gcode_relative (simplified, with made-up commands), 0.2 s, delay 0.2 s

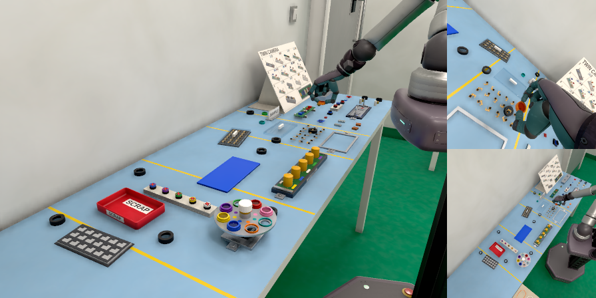R 309 -385 126, 3 -1 -100, 96 -29 3, 11, tips 18 28 107, 18 64 108, 7 44 63, -10 42 56, -22 41 51. Base. Camera 420 962 517, 18 -90 -41, -98 -19 0

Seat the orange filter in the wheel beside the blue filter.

G91 G1 X12.9 Y53.5 Z-0.3 A-0.2 B0.2 C10.7 S0.0
